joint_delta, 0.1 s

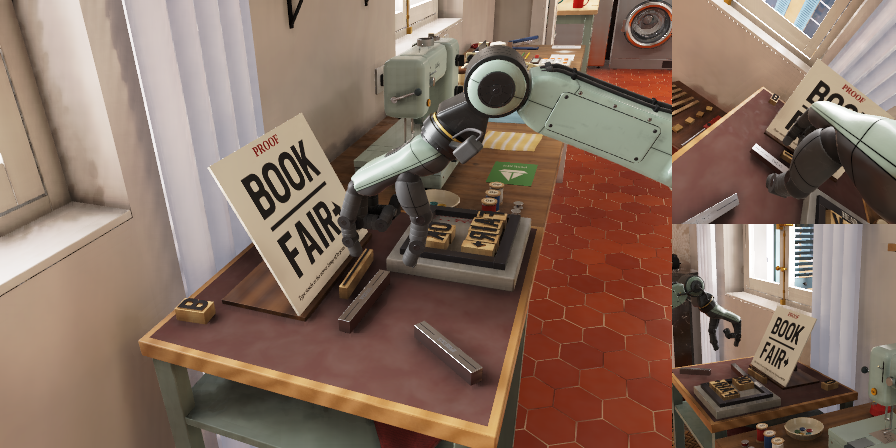R joints 2 -6 118 -2 -73 9, 539 0 115, 5 6 -100, 98 -18 4, 37, tips 20 18 148, 19 95 150, 7 53 89, -13 49 80. Torso joints 740. Base. Camera 452 657 484, 20 -88 -44, -98 -19 -6

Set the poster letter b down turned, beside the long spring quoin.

R414502468419587588499t500500500i500499501m500500500r500500500 B500500500
